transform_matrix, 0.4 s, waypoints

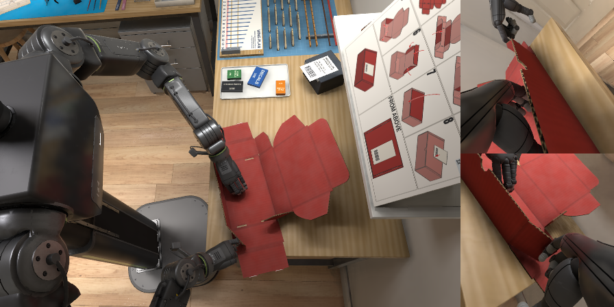R 327 -181 832, 10 4 -99, 92 37 11, 41, tips 13 2 99, 13 76 100, 5 36 62, -8 34 55, -18 33 50. L 384 39 815, 26 1 -96, -11 99 -2, 67, tips 12 0 104, 18 -78 105, 3 -79 106, -10 -79 102, -24 -80 90. Base. Camera 409 -300 1723, -2 44 -90, 98 -16 -10
right matrix: -0.369 0.924 0.100 0.327 0.929 0.367 0.040 -0.181 0.000 0.108 -0.994 0.832; gripper: 0.041; thumb: 0.013 0.002 0.099; index: 0.013 0.076 0.100; middle: 0.005 0.036 0.062; ring: -0.008 0.034 0.055; little: -0.018 0.033 0.050
left matrix: -0.958 -0.111 0.264 0.384 -0.112 0.994 0.011 0.039 -0.264 -0.020 -0.964 0.815; gripper: 0.067; thumb: 0.012 0.000 0.104; index: 0.018 -0.078 0.105; middle: 0.003 -0.079 0.106; ring: -0.010 -0.079 0.102; little: -0.024 -0.080 0.090
base: 0.000 0.000 0.000

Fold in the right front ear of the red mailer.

right matrix: -0.640 0.761 0.107 0.367 0.768 0.633 0.095 -0.167 0.004 0.143 -0.990 0.834; gripper: 0.042; index: 0.012 0.078 0.100; little: -0.018 0.033 0.049
left matrix: -0.960 -0.106 0.258 0.383 -0.108 0.994 0.008 0.039 -0.257 -0.021 -0.966 0.805; gripper: 0.051; thumb: 0.017 -0.011 0.105; index: 0.021 -0.073 0.106; ring: -0.010 -0.080 0.102
